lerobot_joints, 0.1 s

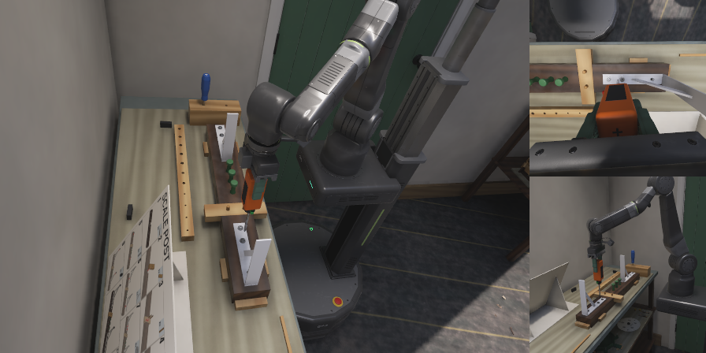R joints -43 27 85 0 68 38, 445 270 264, 0 0 -100, -8 100 0, 42. Torso joints 522. Base. Camera 645 829 871, -27 -67 -69, -96 21 17
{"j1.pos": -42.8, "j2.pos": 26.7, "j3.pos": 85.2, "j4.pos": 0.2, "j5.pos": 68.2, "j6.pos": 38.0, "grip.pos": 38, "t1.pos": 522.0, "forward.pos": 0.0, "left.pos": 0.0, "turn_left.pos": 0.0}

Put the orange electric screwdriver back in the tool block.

{"j1.pos": -39.6, "j2.pos": 22.6, "j3.pos": 90.3, "j4.pos": 0.1, "j5.pos": 67.4, "j6.pos": 35.3, "grip.pos": 29, "t1.pos": 522.1, "forward.pos": -0.1, "left.pos": 0.1, "turn_left.pos": 0.0}
